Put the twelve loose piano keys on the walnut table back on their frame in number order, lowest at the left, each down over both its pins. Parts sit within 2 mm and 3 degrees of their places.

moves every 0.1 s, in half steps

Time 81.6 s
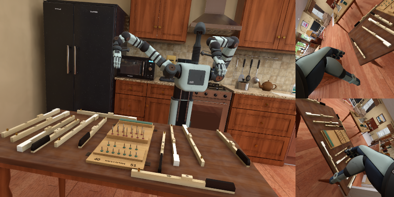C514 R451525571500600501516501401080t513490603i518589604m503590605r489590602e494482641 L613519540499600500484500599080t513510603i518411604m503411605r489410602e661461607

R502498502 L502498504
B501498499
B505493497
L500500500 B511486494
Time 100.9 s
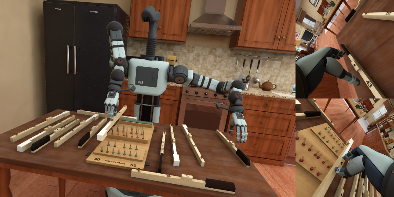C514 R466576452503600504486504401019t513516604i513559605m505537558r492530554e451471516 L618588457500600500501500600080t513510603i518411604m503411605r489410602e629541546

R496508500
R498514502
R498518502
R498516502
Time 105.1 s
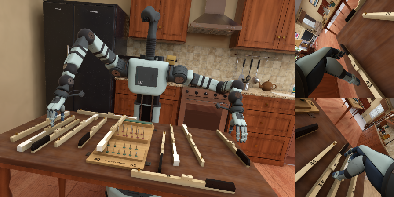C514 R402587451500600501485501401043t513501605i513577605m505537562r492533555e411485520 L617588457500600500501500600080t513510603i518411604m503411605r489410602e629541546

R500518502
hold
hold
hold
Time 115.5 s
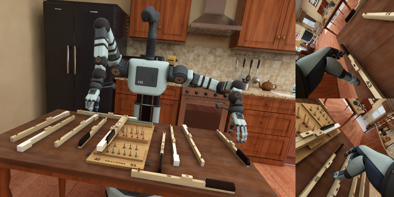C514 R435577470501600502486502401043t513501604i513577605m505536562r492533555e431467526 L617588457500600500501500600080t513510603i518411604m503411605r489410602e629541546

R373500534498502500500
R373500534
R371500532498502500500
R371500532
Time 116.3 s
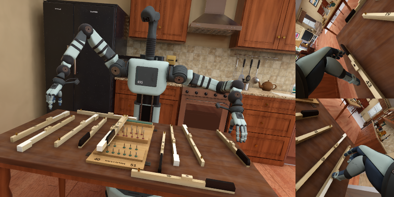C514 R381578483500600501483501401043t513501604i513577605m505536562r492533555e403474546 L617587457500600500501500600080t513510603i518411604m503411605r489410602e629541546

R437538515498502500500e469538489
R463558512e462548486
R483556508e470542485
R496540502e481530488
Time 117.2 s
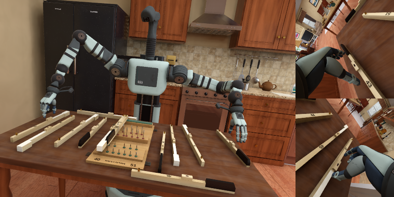C514 R374591485500600500483500402043t513501604i513577605m505536562r492533555e395484543 L617588457500600500501500600080t513510603i518411604m503411605r489410602e629541546

hold
hold
R498504502t500504500i500496500
R496512502500500502500t500508500i500493500
R496520502t500510500i500490500
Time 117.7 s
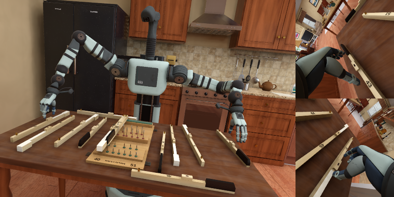C514 R374593485499600500483500402035t513506604i513572605m505536562r492533555e394485543 L617588457500600500501500600080t513510603i518411604m503411605r489410602e629541546

R496522502t500511500i500489500
R498518502t500510500i500493500
R500512502i500495500
R500504502t500501500i500496500
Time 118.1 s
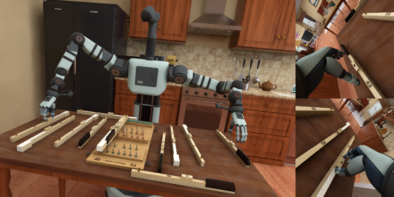C514 R374596485499600500483500402021t512516605i513563605m505536562r492533555e393488542 L617588457500600500501500600080t513510603i518411604m503411605r489410602e629541546

hold
Rt501506499i501491499m500500499r500501498
Rt501513498i501486497m500500497r500500497
Rt501515497i501485496
R500500502t501518496i502482495m500500497r500500498
Rm500500498r500497500
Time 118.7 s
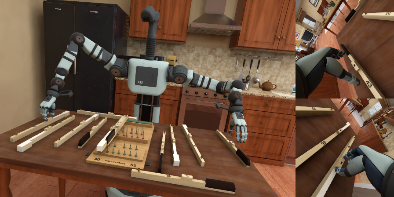C514 R374596485499600500483500402019t512516604i512560605m506536559r492534553e392489542 L617588457500600500501500600080t513510603i518411604m503411605r489410602e629541546

Rr500498500
Rr500498500
Rr500498501
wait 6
R500482502
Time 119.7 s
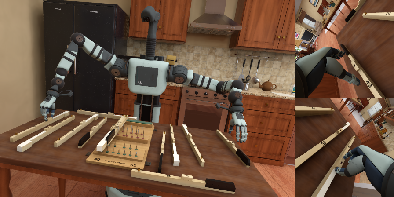C514 R374596485499600501483501402019t512517604i513560605m506536558r492530554e393489542 L617588457500600500501500600080t513510603i518411604m503411605r489410602e629541546

R500460502
R500426502
R504402502498496500500
R514404499498486500500e550440513
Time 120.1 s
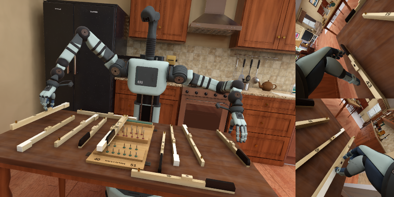C514 R374579485499600500485499401019t512517604i513560605m506536558r492530554e399478546 L617588457500600500501500600080t513510603i518411604m503411605r489410602e629541546

R527424493500476500500e553454488
R545456485500458500500e537476474
R562482479500442500500
R578496474500428500500
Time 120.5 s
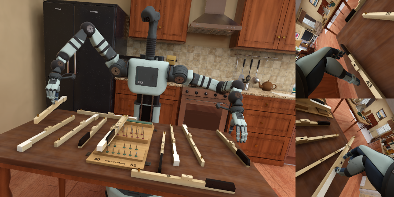C514 R386571481499600500521500402019t512517604i513560605m506536558r492530554e407472542 L618588457500600500501500600080t513510603i518411604m503411605r489410602e629541546

R590498472498416498500
R596496472498410498500
R597496469500410498500
R597498469500412500500e512526446
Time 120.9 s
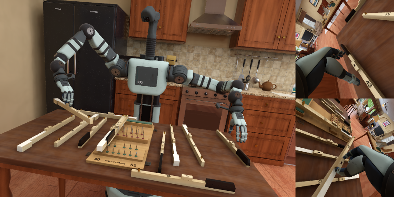C514 R407571474500600500578500437019t512517604i513560605m506536558r492530554e409476533 L617588457500600500501500600080t513510603i518411604m503411605r489410602e629541546

R595498470498410498500
R595496470498410498500
R595496470500412500500
R597496469500412500500
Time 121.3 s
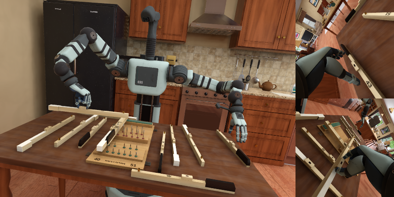C514 R429571467500600500600500501019t512517604i513560605m506536558r492530554e415482519 L617588457500600500501500600080t513510603i518411604m503411605r489410602e629541546

R595498470500412498500
R595498470500410498500
R593498470500412500500
R595498470500412500500
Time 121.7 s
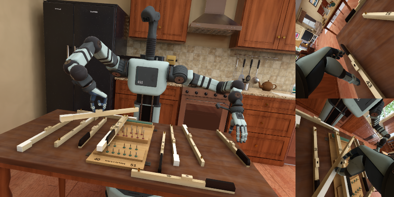C514 R451570459501600501576499565019t512517604i513560605m506536558r492530554e425495504 L618588457500600500501500600080t513510603i518411604m503411605r489410602e629542546

R593498470502412500500
R586498473502418500500
R574500476500430500500e585562467
R559506484500444500500e580544479
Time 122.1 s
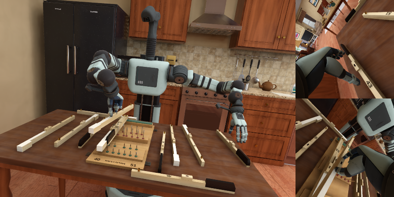C514 R469571453500600502528498596019t512517604i513560605m506536558r492530554e441511494 L618588457500600500501500600080t513510603i518411604m503411605r489410602e629542547

R541510492500460500500e567536489
R522510496500478500500e540524494
R508508499498492500500e520512498
R500504502498498500500e508506499
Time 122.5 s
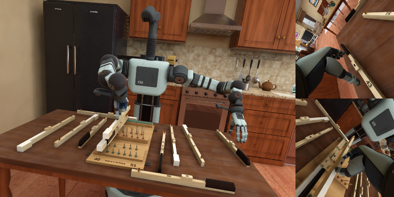C514 R474573451500600502513498599019t512517604i513560605m506536558r492530554e451516493 L618588457500600500501500600080t513510603i518411604m503411605r489410602e629542547

Re504504500
hold
hold
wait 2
R497498506
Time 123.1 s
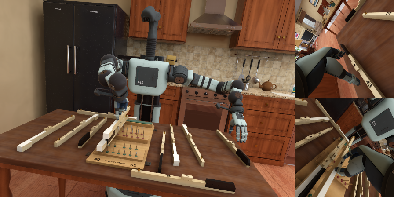C514 R474573451500600502513498599019t512517604i513560605m506536558r492530554e451515493 L618588457500600500501500600080t513510603i518411604m503411605r489410602e629542546

hold
hold
hold
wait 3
R500506504502500500500
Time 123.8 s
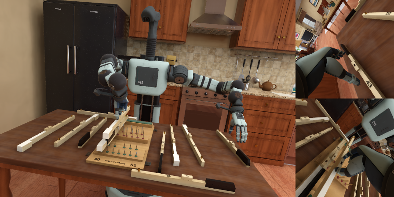C514 R474573451500600502513498599019t512517604i513560605m506536558r492530554e450515493 L618588457500600500501500600080t513510603i518411604m503411605r489410602e629542546

R503514506504500500500e508516497
R503514506e510510499
R502510504502500500500e508504499
R500510504
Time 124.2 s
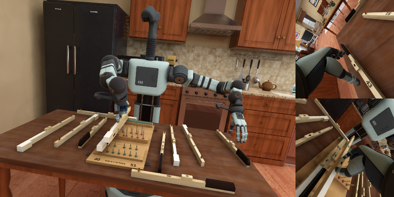C514 R475576452500600504513496599019t512517604i513560605m506536558r492530554e452516492 L618588457500600500501500600080t513510603i518411604m503411605r489410602e629542546

R498514504
R498518504
R498516502e508508499
R498508502e506502499
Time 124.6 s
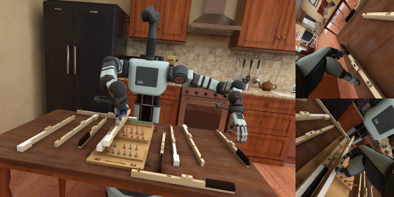C514 R475580452500600504513496599019t512517604i513560605m506536558r492530554e453518492 L618588457500600500501500600080t513510603i518411604m503411605r489410602e629542546

R498500504e502502500
Re502504500
hold
hold
hold
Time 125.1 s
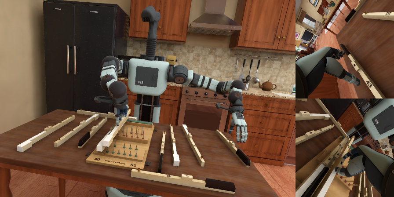C514 R475580452500600504513496599019t512517604i513560605m506536558r492530554e453517492 L618588457500600500501500600080t513510603i518411604m503411605r489410602e629542546

R498506504502500498500
R496514504504500496500
R496516504504502496500
R498516504
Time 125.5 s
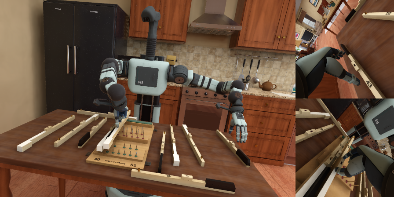C514 R475583452502600506514493599019t512517604i513560605m506536558r492530554e453520492 L618588457500600500501500600080t513510603i518411604m503411605r489410602e629542546

R498514504
R498514504498500500500
R499512506496500500500
R499510506494500501500
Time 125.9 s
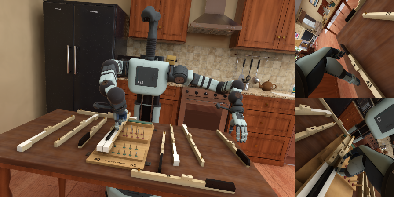C514 R475586452502600505514495599019t512517604i513559605m506536558r492530554e453522492 L618588457500600500501500600080t513510603i518411604m503411605r489410602e629542547

hold
R498500504
hold
hold
R498500504t501509498i501491498r500499501
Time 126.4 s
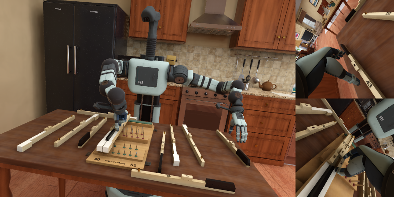C514 R475587452502600503514496599019t512517604i513560605m506536558r492530554e453521492 L618588457500600500501500600080t513510603i518411604m503411605r489410602e629542546

R498502504t499500500i500499500r500501500
R498500504t500499500i500501500r500500499
R498492504r500500499
R498474504t500499500i500501500
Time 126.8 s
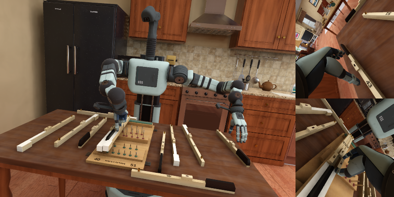C514 R475586452502600503514496599022t512515604i513562605m506536558r492530553e453521492 L618588457500600500501500600080t513510603i518411604m503411605r489410602e629542546

R495458507i500501500
R483454512t500496500i500505500m500500501r500501501
R468458520t500493500i500509500m500500502r500502502
R442474536498500500500t501490500i500511500m500500503r500503502
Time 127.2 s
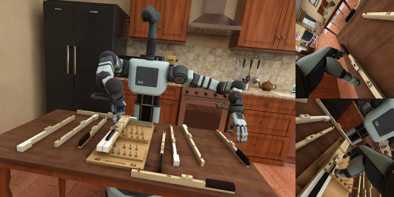C514 R471578454502600503514497599027t512511604i513566605m506536558r492530554e449511493 L618588457500600500501500600080t513510603i518411604m503411605r489410602e629542546

R415490551t501489500i500511500m500500503r500503501
R394498564t501493500m500500503
R385500571498500500500
R381498571498502502500t500499500
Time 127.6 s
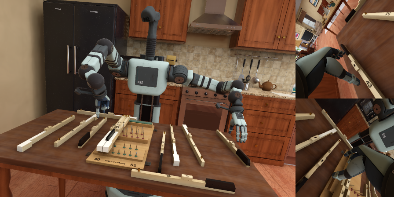C514 R449577466501600501514498599042t513502605i512577605m505536562r492533555e443496499 L617588457500600500501500600080t513510603i518411604m503411605r489410602e629542546

R383498571
R392504564
R405514554498500500500
R434538539
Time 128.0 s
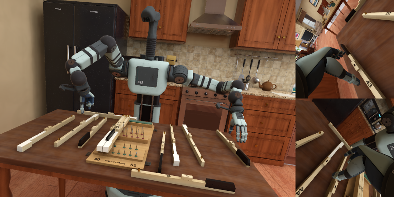C514 R424579481501600500515500599043t513501605i512577605m505536562r492533555e446492500 L618588457500600500501500600080t513510603i518411604m503411605r489410602e629542546

R460558524500500502500
R481558512 L496498502
R492542505 L492498505
R498522504
